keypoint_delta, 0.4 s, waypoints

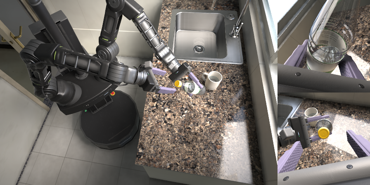R 62 688 434, 74 64 20, 32 -7 -95, 96. L 213 829 463, 61 35 -71, -66 72 -22, 58. Camera 1001, -8 87 49, 100 10 0

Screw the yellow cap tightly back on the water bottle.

R491477474496501513504499487 L501510447499494496506526517
